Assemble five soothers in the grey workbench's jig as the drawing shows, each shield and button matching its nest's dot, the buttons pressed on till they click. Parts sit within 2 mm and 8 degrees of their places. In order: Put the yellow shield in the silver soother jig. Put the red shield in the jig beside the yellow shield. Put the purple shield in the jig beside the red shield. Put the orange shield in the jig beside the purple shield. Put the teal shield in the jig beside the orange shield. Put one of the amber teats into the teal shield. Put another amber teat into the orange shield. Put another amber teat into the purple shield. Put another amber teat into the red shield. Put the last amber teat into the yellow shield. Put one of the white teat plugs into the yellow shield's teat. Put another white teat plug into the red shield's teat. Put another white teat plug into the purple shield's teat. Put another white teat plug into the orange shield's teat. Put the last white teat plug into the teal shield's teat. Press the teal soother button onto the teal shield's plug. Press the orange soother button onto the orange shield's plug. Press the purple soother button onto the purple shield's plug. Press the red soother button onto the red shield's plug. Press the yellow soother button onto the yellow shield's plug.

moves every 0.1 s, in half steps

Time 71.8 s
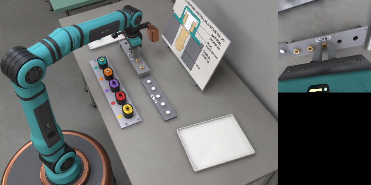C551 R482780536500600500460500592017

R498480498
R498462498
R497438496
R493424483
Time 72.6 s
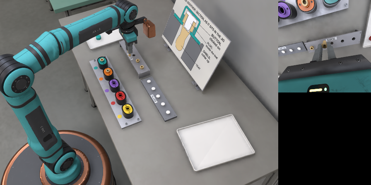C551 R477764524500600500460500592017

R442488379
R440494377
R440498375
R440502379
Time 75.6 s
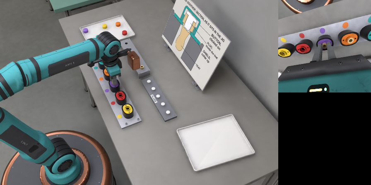C551 R459777488500600500460500592017

hold
hold
R498500500500500498513
hold
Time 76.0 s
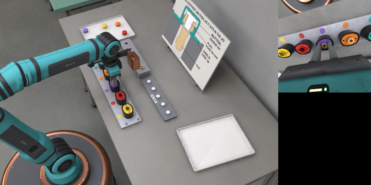C551 R459777488500600500460500592030

hold
R498498498500500500500
R498498498
R500486502
R503468507
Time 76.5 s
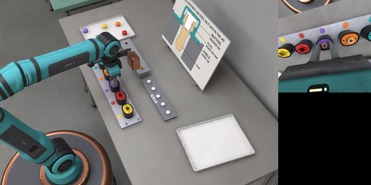C551 R460777488500600500460500592030

R520458529
R541458557
R563470586
R577480604
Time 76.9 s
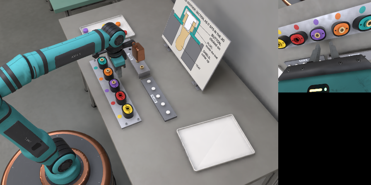C551 R467771497500600500460500592030

R584490612
R585498614
R582508611
R576520602
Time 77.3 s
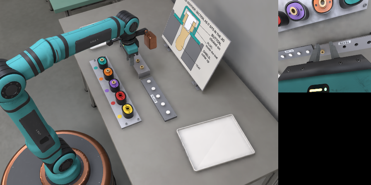C551 R479770513500600499460501592030

R560532580
R539540554
R520540529
R508534511
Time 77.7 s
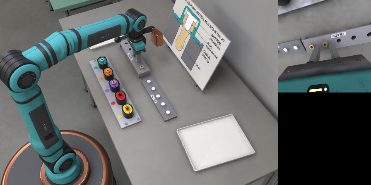C551 R487777525500600499460501592030

R502524502
hold
R500504498
hold
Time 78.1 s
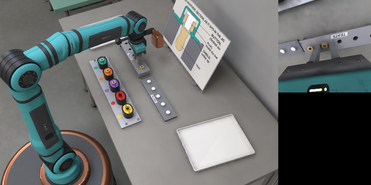C551 R487780525500600500460500592030

hold
hold
R498496498500500500470
hold
hold
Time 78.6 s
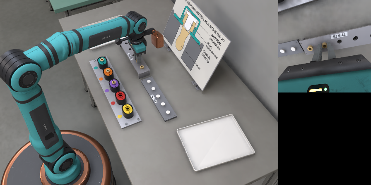C551 R487780525500600499460501592017

hold
R500494498
R500482498
R499462496
